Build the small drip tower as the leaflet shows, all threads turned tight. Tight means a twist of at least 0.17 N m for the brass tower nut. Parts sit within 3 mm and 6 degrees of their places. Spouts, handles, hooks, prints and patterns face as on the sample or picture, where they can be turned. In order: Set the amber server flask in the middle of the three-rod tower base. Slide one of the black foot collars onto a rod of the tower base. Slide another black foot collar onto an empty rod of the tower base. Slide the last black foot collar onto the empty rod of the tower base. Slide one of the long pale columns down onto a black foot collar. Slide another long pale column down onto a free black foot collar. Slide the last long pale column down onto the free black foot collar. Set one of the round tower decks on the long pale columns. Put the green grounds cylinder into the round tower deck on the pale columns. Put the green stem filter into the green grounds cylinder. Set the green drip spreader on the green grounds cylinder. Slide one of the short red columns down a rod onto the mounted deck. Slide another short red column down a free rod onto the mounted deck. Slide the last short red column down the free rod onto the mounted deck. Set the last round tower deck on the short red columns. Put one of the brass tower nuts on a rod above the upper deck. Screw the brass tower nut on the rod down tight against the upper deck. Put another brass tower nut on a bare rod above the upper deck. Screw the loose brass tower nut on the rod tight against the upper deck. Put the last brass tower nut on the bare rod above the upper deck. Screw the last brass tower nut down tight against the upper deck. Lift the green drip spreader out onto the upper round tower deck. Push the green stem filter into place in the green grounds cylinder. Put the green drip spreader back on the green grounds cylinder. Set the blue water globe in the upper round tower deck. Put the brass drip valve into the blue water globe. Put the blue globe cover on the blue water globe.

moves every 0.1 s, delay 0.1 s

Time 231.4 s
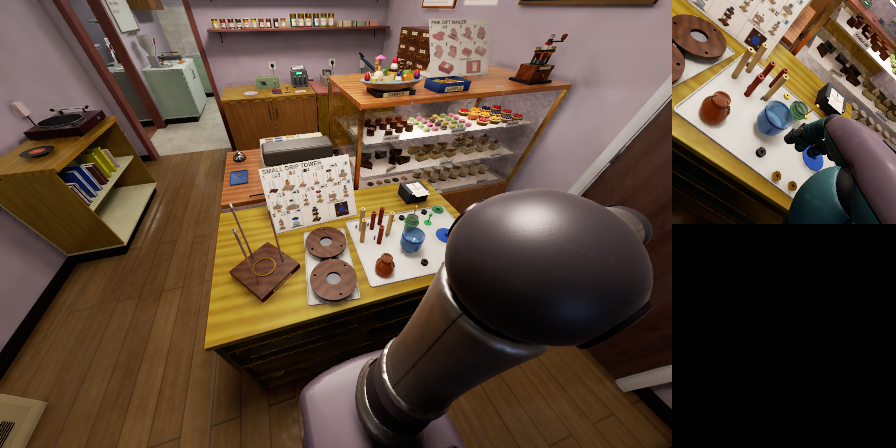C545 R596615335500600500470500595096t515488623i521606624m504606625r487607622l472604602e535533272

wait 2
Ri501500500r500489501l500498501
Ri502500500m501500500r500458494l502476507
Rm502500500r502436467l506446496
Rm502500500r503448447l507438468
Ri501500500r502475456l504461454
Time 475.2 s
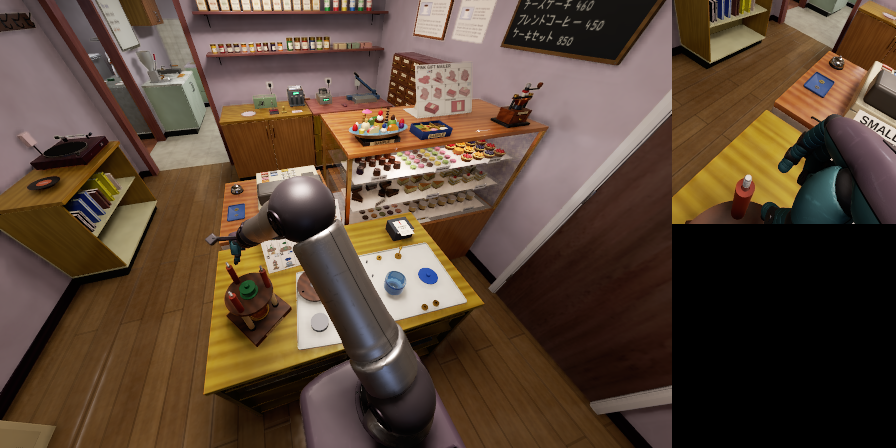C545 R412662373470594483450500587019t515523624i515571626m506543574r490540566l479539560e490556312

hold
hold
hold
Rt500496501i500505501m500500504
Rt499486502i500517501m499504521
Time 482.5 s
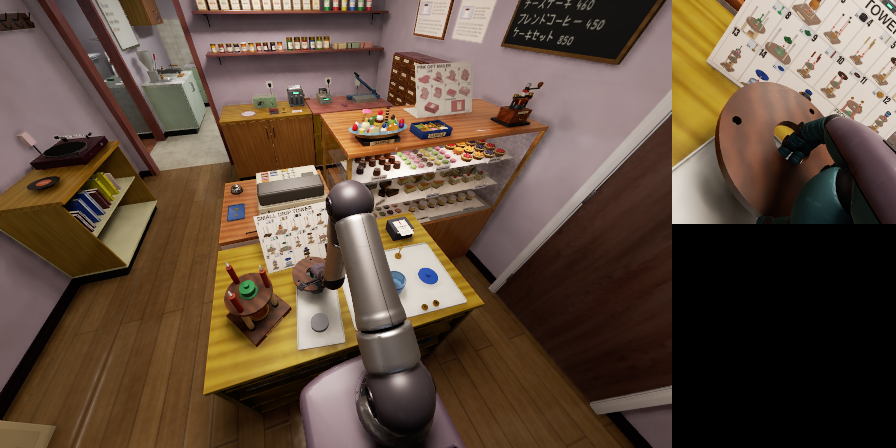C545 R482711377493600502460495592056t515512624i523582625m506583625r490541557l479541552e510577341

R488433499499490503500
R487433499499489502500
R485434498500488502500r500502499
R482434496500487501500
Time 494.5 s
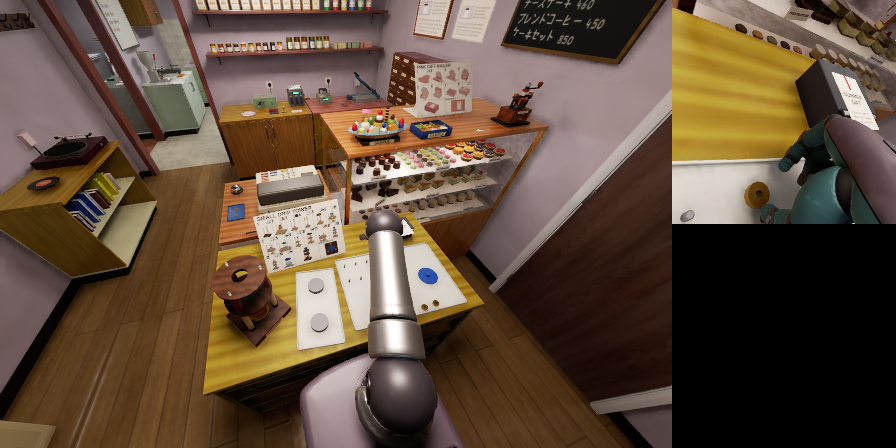C545 R560731432500600500535500594021t515521624i515572625m506543574r490540566l478539560e535610354

R500519499
R500521499
R500519499
R500515499
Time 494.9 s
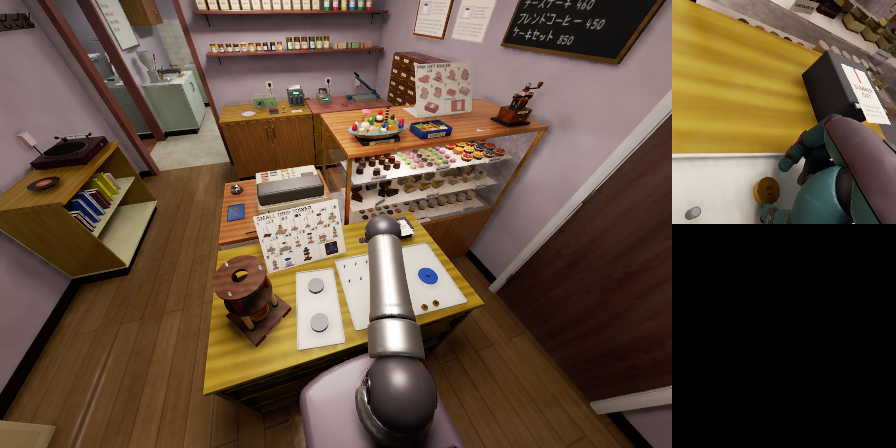C545 R560737432500600500535500594021t515521624i515572625m506543574r490540566l478539560e535614355

R500510499
R500505499
hold
R500500499
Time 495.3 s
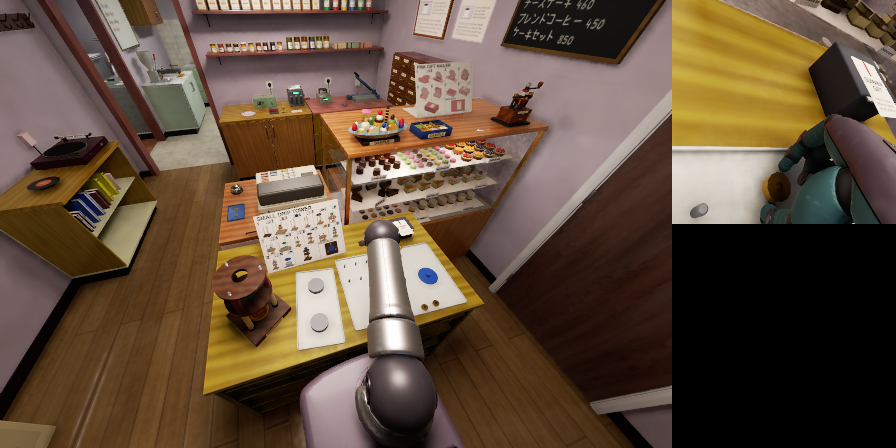C545 R560741432500600500535500594021t515521624i515572625m506543574r490540566l478539560e535619355

Rt500505500i500495500
hold
Rt500505500
Rt500504500i500495500
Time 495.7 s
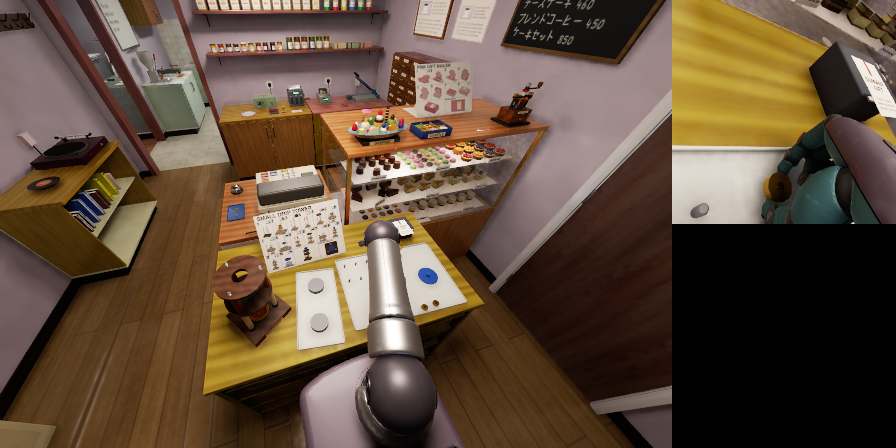C545 R560742432500600500535500594015t515525624i516568625m506543574r490540566l478539560e535619355

Rt500504500i500495500
Rt499500500i500499500
Rt500505498i500495498l501500499
Rt501511497i501490497m500500497r500500497l501500497
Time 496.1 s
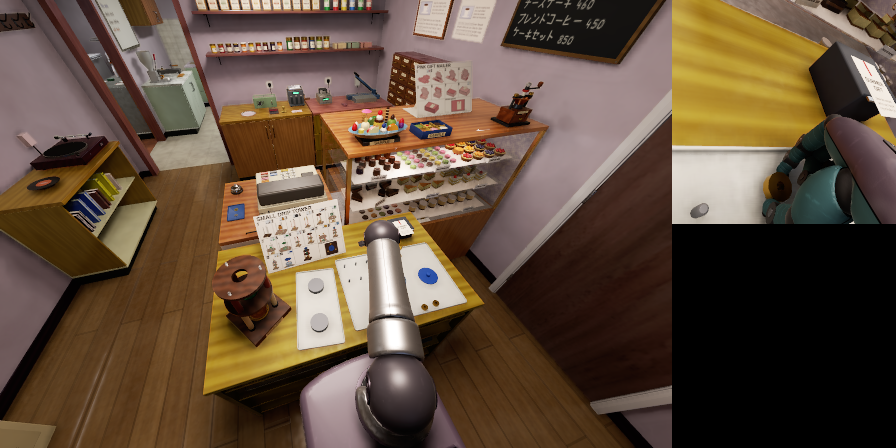C545 R560742432500600500535500594014t515526625i515566626m506543574r490540566l478539560e535619355

R500498499t502515496i502486496
R500494499500499500500m500500497r500500497
R499487499500498500500m500500497r500500497l501501497
R495478497500495500500m500500497
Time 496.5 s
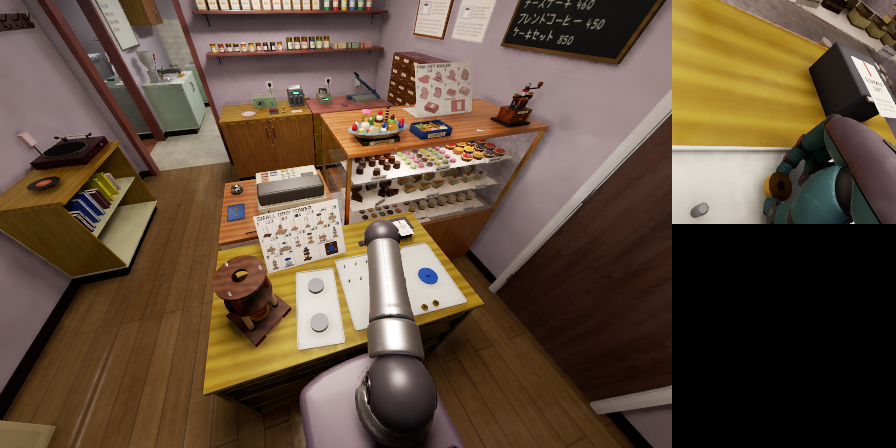C545 R560741432500600500535500594011t515528624i516565625m506543571r490540563l479539557e535619355

R490468496500492501500m500500497r500500497
R482460492500487501500m500500497r500500497l500500498
R475454490500484501500
R467451486500480500500m500500497r500501497l500500498
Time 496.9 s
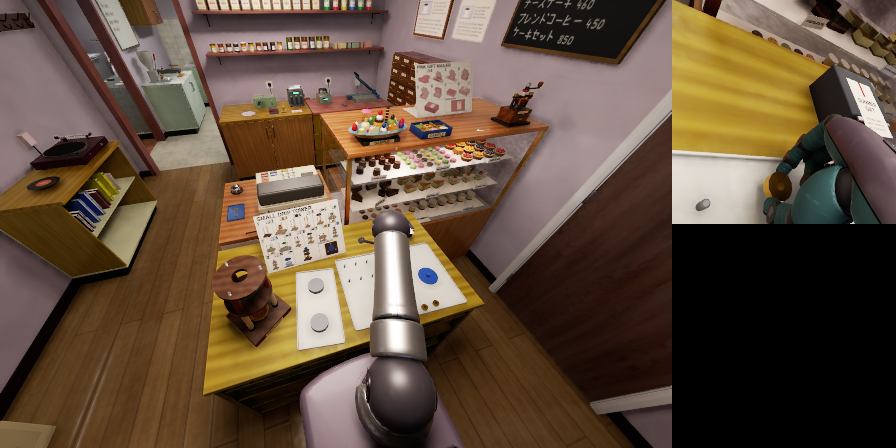C545 R556731430500600500525500597011t515528624i516565625m506543567r490540559l479540554e539609354

R461451483500478500500
R456452480500477501500
R454454478500477501500m500501498r500501499l500501499
R453455477500477501500
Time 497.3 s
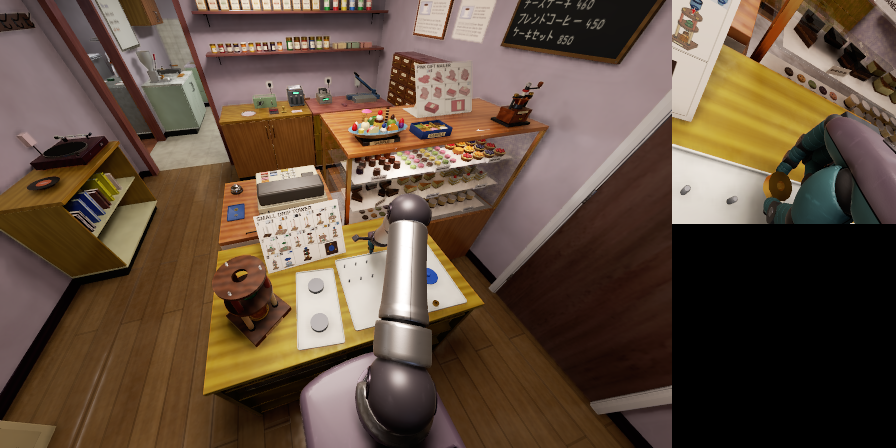C545 R541712424500600500497500600011t515528624i516565625m506544564r490541557l479540552e548588347

R453456476499477500500
R452457475499477500500m500501499r499501499l500501499
R452458475499477500500
R452460473500477500500
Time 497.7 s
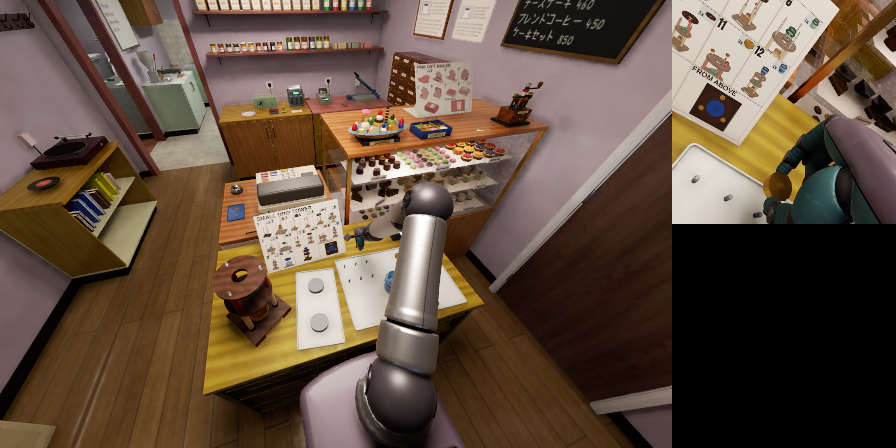C545 R527700417500600500473500596012t515528624i516565625m506545563r490542556l478542551e552578341

R452460473500477500500
R452461472500477500500
R452461472500477501500e521490484
R451462471500477501500e520493486
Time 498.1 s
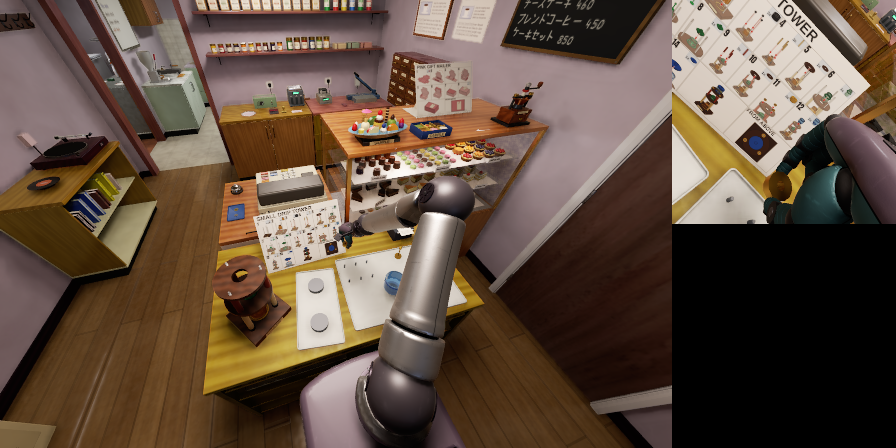C545 R511686409501600501449500586012t515528624i516565625m506545562r490542556l478542551e556570335

R451463470500477500500e518496488
R451464470500477500500e512497491
R451465469499477500500
R451465470499477500500
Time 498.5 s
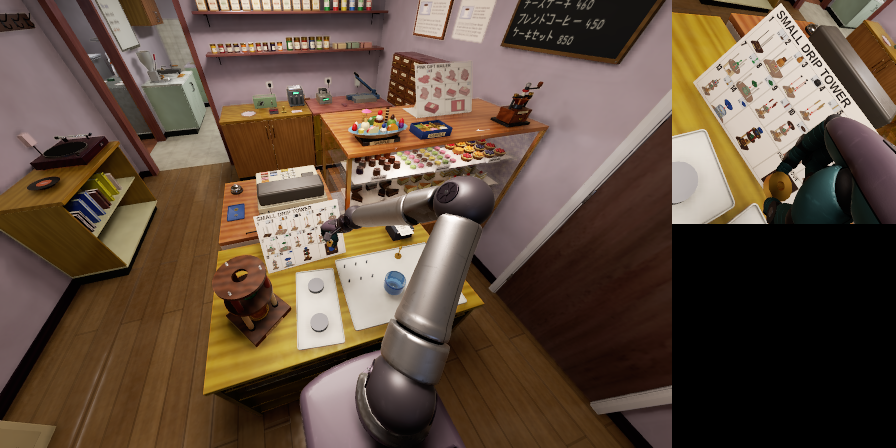C545 R494674399501600501428500569012t515528624i516565625m506545562r490542556l478542551e561567330

R450466469500477500500
R449467468500477500500
R448469468500477501500
R447470468500477501500
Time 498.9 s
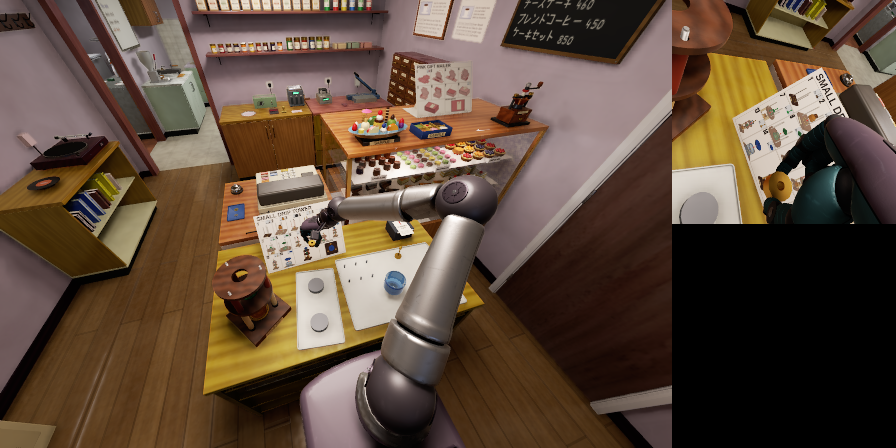C545 R477663389501600501412500547012t515528624i516565625m506545562r490542556l478542551e562567329

R448473468500477501500
R447475467500477500500
R446478467499477500500e479512519
R445484467499477500500e475516522
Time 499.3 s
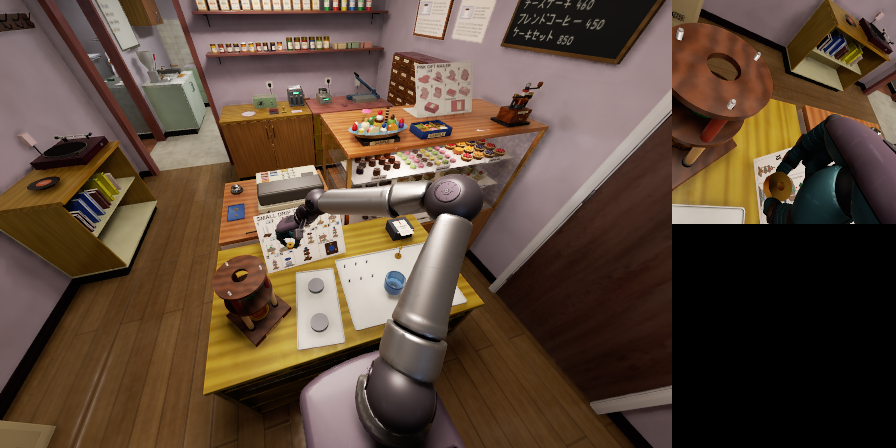C545 R457653377501600501402500518012t515528624i516565625m506545562r490542556l478542551e556569334

R447491469499478501500
R453501472499480501500
R461509476499482500500t503514496r500501500
R472516483500486500500
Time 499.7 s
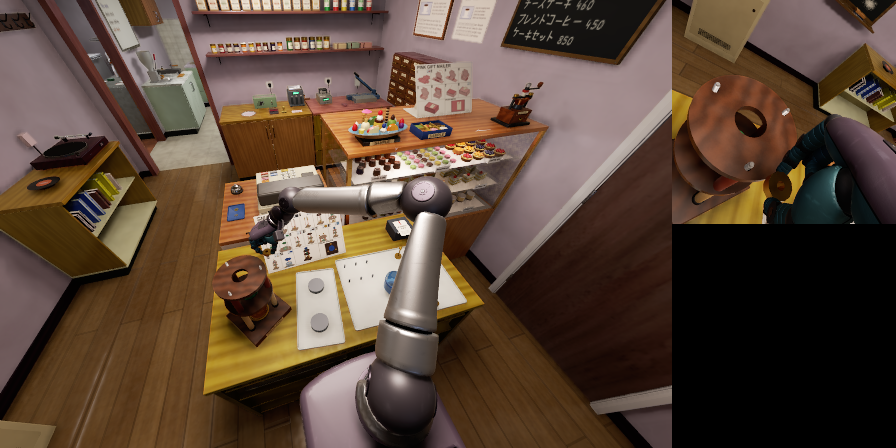C545 R442652368500600500400500496012t515528624i516565625m506545562r490542556l478542551e549574339

R483519489500490500500
R492518494500494501500
R497514497500496501500
R500508498
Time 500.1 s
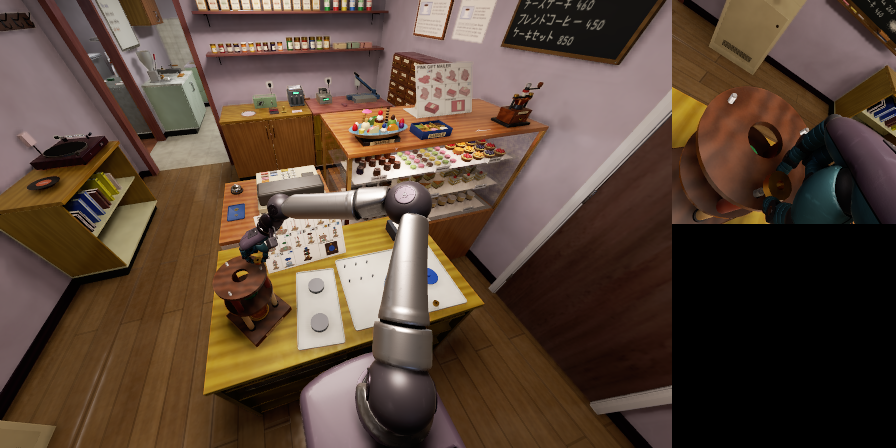C545 R436658365500600500401500484012t516528624i516565625m506545562r490543556l478542551e543580344

hold
hold
hold
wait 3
R502500500t501513497
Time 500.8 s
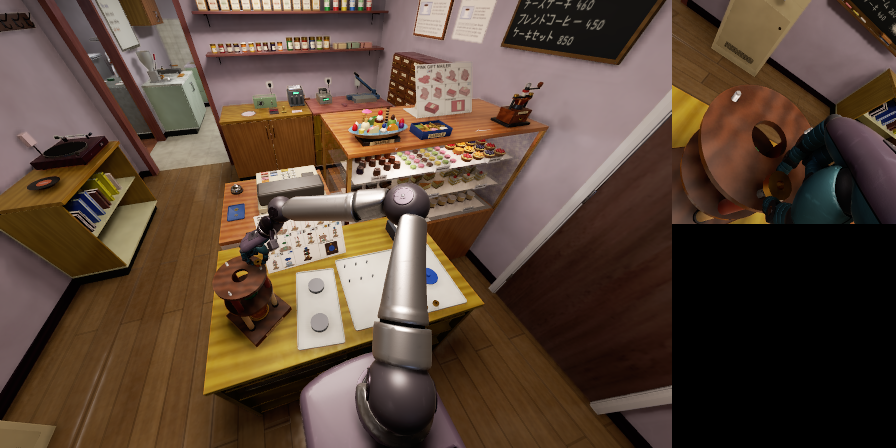C545 R435659365500600500401500483012t516528624i516565625m506545562r490543556l478542551e542581345

hold
hold
R501499499
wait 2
R501500499
R501502499
R502505499
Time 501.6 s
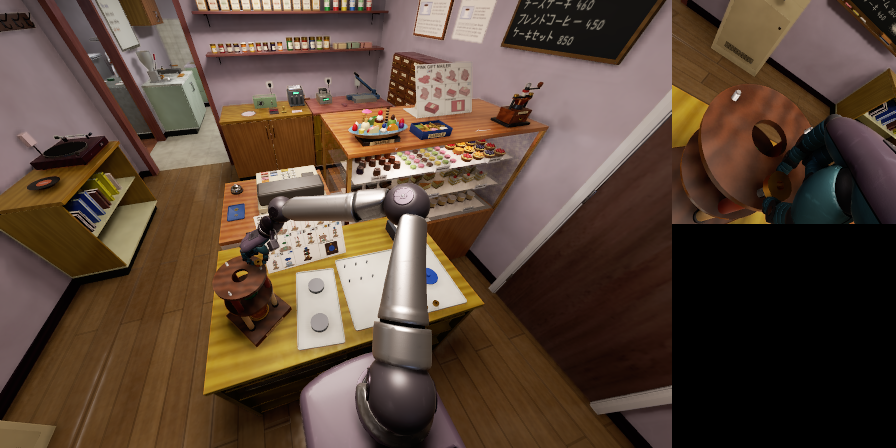C545 R436660365500600500401500483012t516528624i516565625m506545562r490543556l478542551e542582345

R502507498
R502509498
R501509499
R501508499
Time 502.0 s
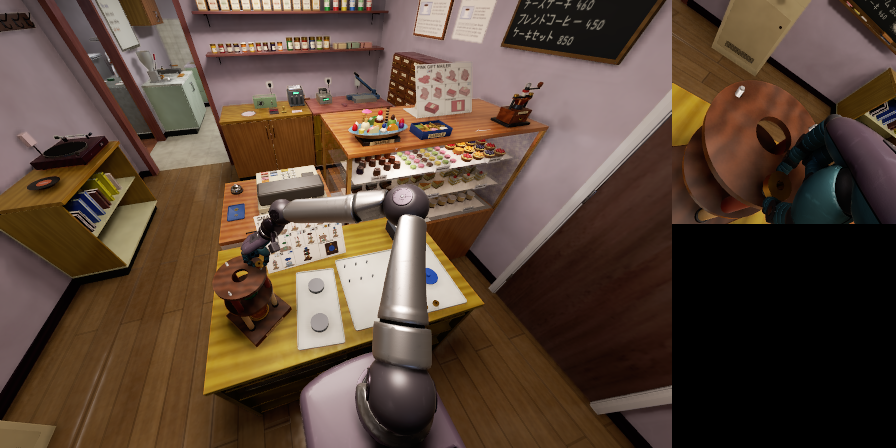C545 R436663365500600500401500483012t516528624i516565625m506545562r490543556l478542551e542583346

R501507499
R501505499
R501504499500502500500
R501502499500513500500
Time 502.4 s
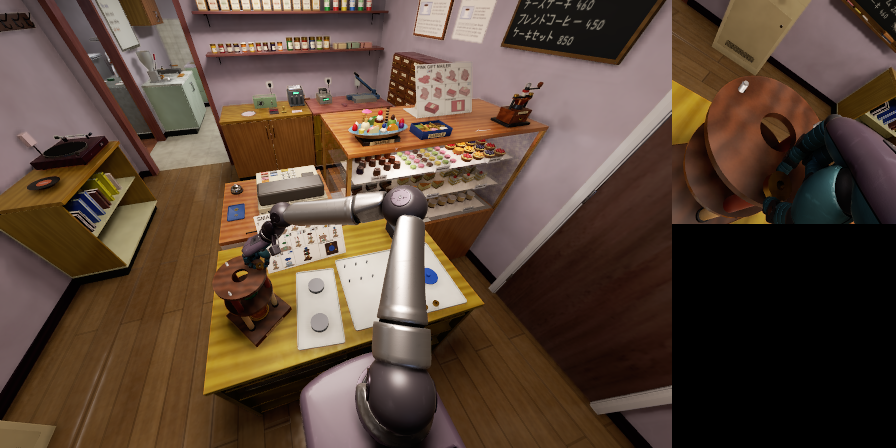C545 R436665365500600500401500483012t516528624i516565625m506545562r490543556l478542551e542584346

R501500499500526499500
R501500499500537499500
R501501499500543499500
R501501499501545500500e437431442
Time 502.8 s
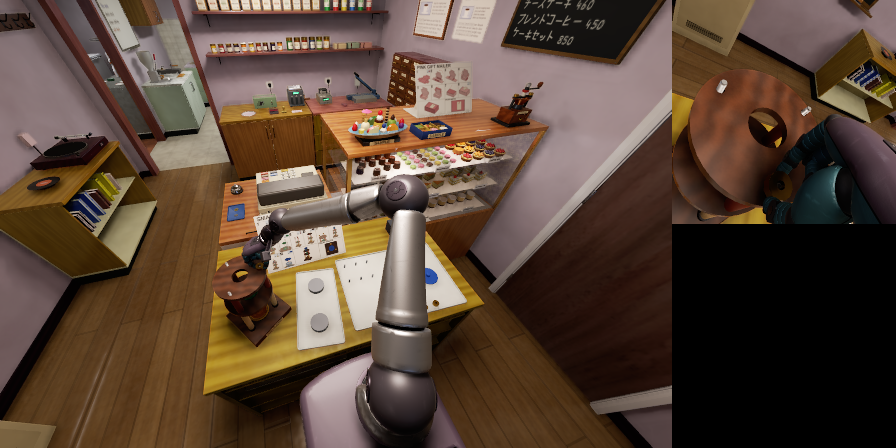C545 R435665365501600499401501513012t516528624i516565625m506545562r490543556l478542551e538574341

R502500499501543500500
R502500499501539500500e427455435
R502500500501536500500
R502500500501534500500e432481438
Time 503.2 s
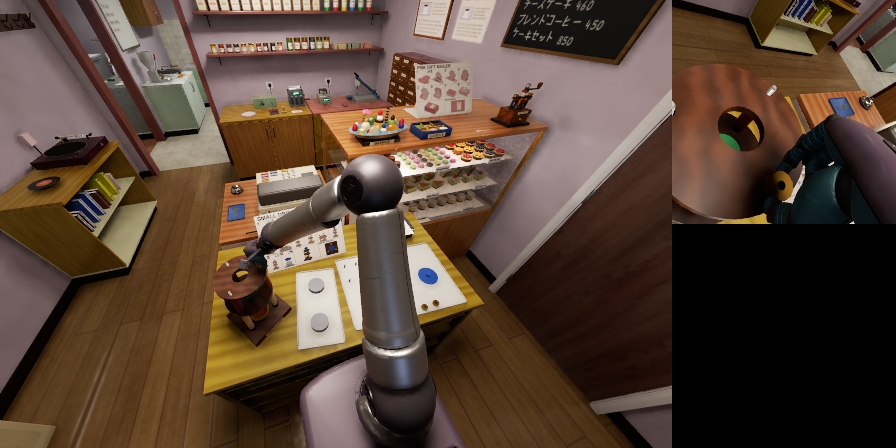C545 R436666365501600499421501562012t515528624i516565625m506545562r490543556l478542551e511550317

R501499500501534500500
R501499500500535500500
R501499500500535500500
R501499500501536500500
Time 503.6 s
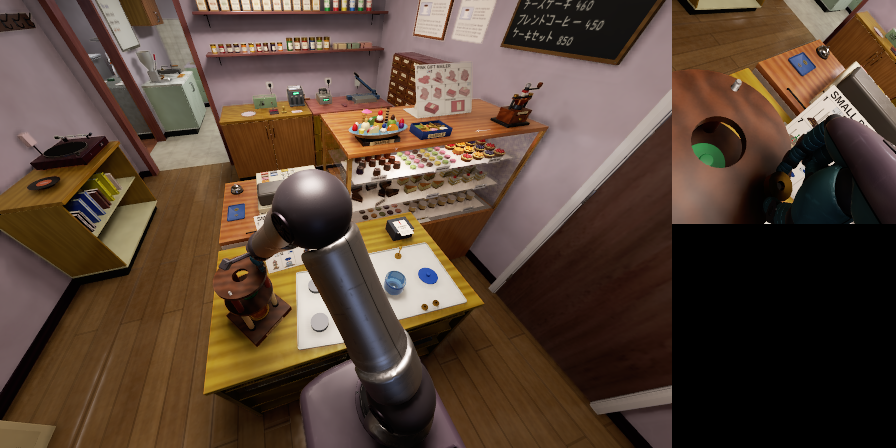C545 R436665365500600499447501585012t516528624i516565625m506545562r490543556l478542551e496548303

R501499500501544499500
R501499500501556499500
R501499499501565499500
R501499499501570499500
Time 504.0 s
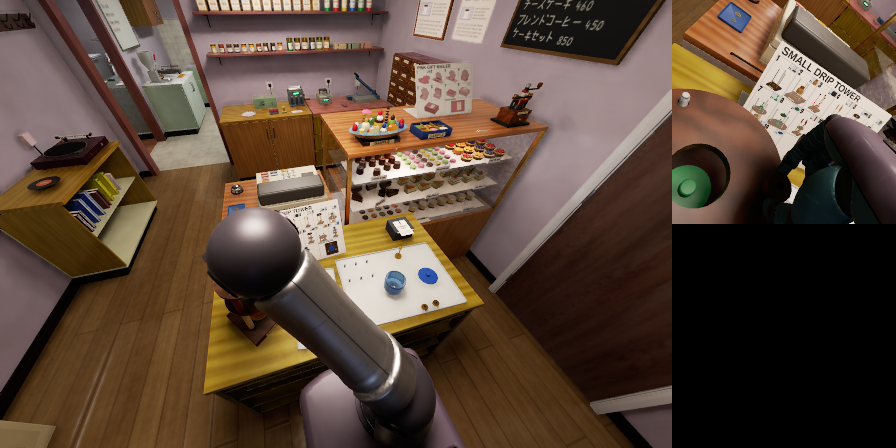C545 R436665366500600499499501600012t516527624i516564625m506545562r490543556l478542551e481551289

R501499499500571499500
R501499499500572500500
R501499499499572500500
R501500498499572500500e475548536
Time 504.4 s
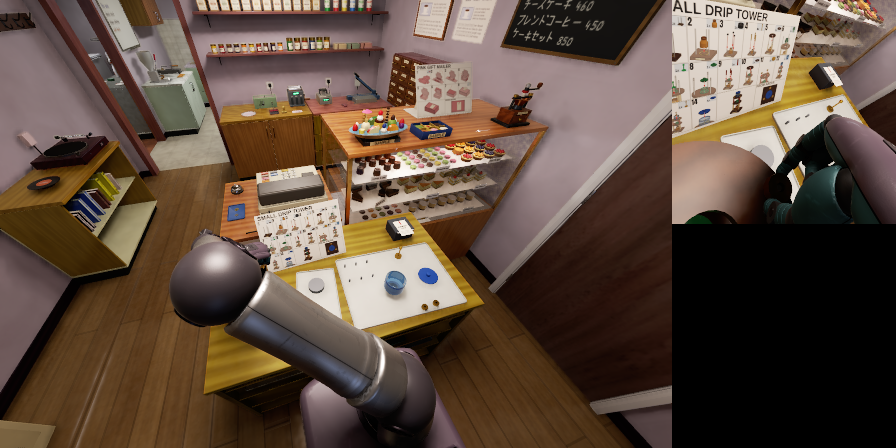C545 R436665366499600501580500560012t514527624i516564625m506545562r490543556l478542551e465566288

R501500498499571500500
R501499498499571500500t504513497i501489497
R501499498498564500500t501505499i500495499
R501499499498553500500t500499500i500499500
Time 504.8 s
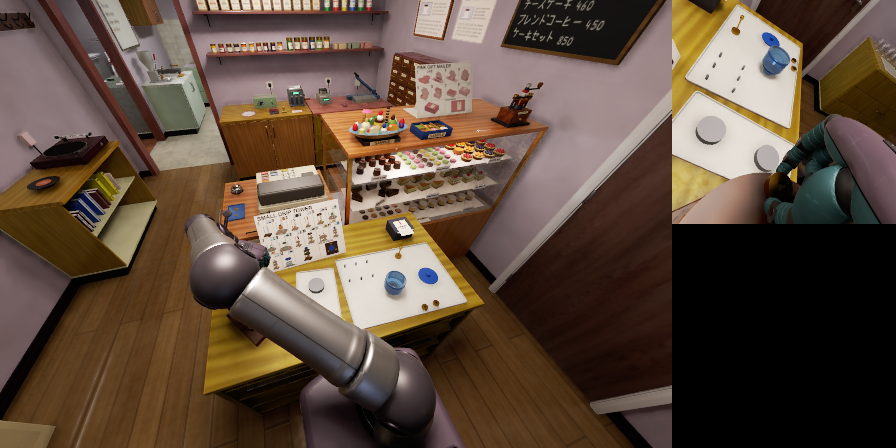C545 R436665365500600502599500483012t515528624i515566626m506545562r490543556l478542551e460581302

R501499499498536500500t499496500i500502500
Rt500494500i501503500
Ri501503500
hold
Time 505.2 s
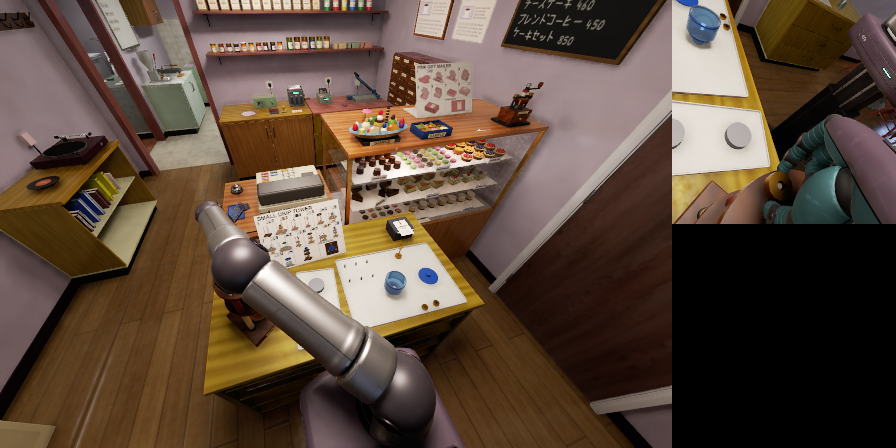C545 R436665365501600501589500454018t514524624i516568626m506545562r490543556l478542551e461586308

Ri500502500m500499503r500499502l500499501
Rm500499506r500497503l501498505
Ri499501499r500498506l500499504
Rt501500500m500500506r500499504l501498504
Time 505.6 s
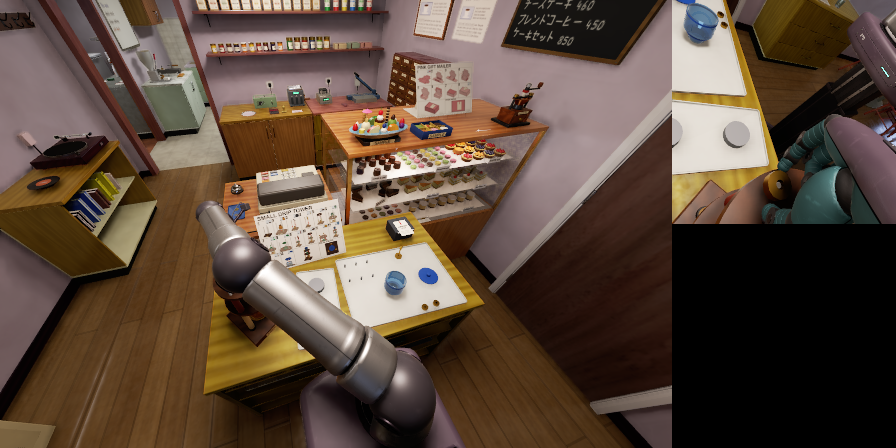C545 R436665365500600500588500453020t514522624i516571626m506544567r490540559l478540554e461586309

R502499499500493500500i499501500m500500506l500499504
R502498499500484500500r500501504l501499504
R502498499500466501500m500500502
R502498499500449501500m500500502r500500502
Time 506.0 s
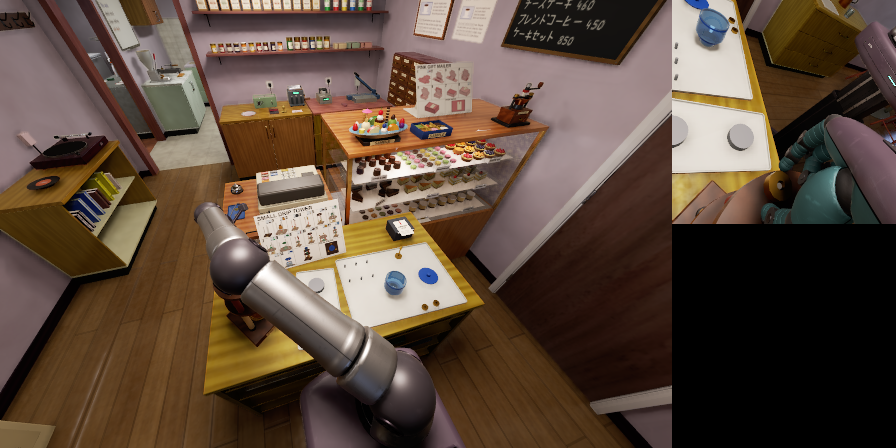C545 R436665365500600500593500463021t515522624i515572626m506544573r490541563l479539558e461585308

R502498499500436500500r500500502l500500501
R502498499501430500500
R501498499501428499500r500499501
R501498499501428500500
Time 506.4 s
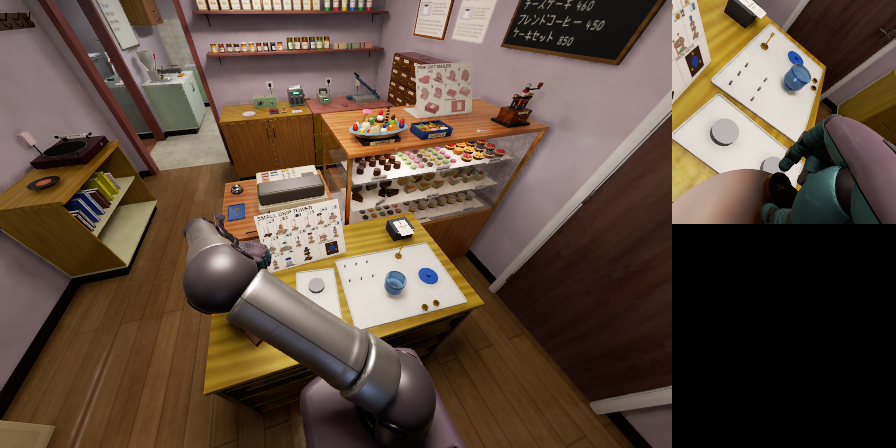C545 R437665365499600500594501533021t515522624i515572626m506544574r490541566l478539559e462574295

R501498499501428500500
R502499498501428500500e536458486
R502499498501428500500
R501500497500428500500
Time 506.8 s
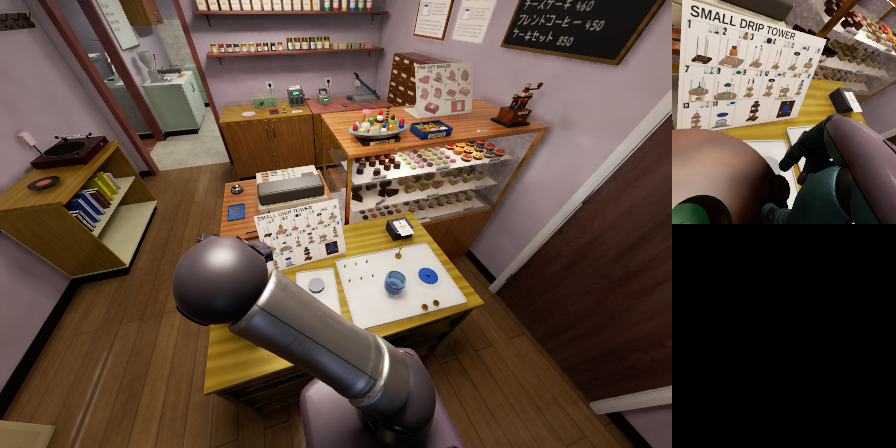C545 R436664366500600500539500592021t515522624i515572626m506544574r490540566l478539559e470559285

R501499498500435500500
R501499498500445501500
R501499498500454501500
R501499499500459501500
